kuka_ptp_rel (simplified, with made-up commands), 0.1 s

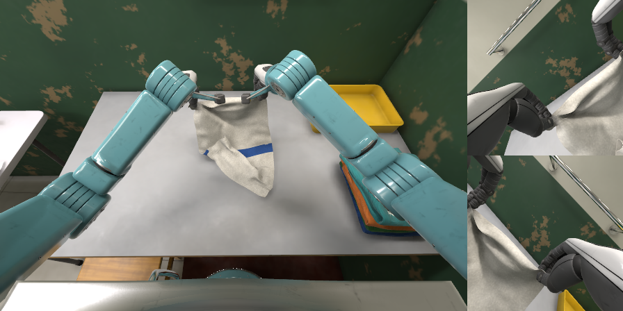R joints 53 15 -46 92 12 -76 38, 614 -79 188, 23 0 -97, 96 14 23, 0, tips 16 43 122, 21 57 124, 5 57 124. L joints 46 13 -40 101 0 -88 49, 588 112 188, 22 0 -97, -96 -15 -22, 0, tips 14 -42 123, 17 -56 125, 5 -54 124. Torso joints 330. Base. Head 0 56. Camera 131 0 594, 56 0 -83, 0 -100 0

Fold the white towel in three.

R: PTP_REL {A1 0.25, A2 0.12, A3 0.38, A4 1.52, A5 -0.60, A6 -1.03, A7 0.48}
L: PTP_REL {A1 0.63, A2 0.03, A3 0.21, A4 0.97, A5 0.00, A6 -0.37, A7 -0.46}
